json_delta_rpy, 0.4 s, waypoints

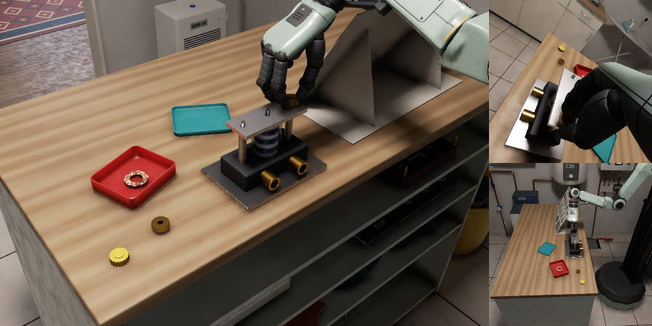R 603 -26 146, -1 0 -100, 43 90 -1, 19, tips 19 37 148, 31 75 149, 8 75 149, -13 49 71. Camera 208 685 628, 45 -64 -62, -81 -58 2

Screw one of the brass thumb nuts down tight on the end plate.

{"arm": {"position": {"x": 0.0, "y": 0.0, "z": 0.1}, "rotation": {"roll": -0.3, "pitch": -0.4, "yaw": -37.1}, "grip": 0.04, "thumb": {"thumb_x": 3.8, "thumb_y": 29.3, "thumb_z": -10.9}, "index": {"index_x": -2.6, "index_y": -14.1, "index_z": -4.9}, "middle": {"middle_x": -0.8, "middle_y": -14.8, "middle_z": -5.8}, "ring": {"ring_x": 0.0, "ring_y": 1.0, "ring_z": -3.0}}}
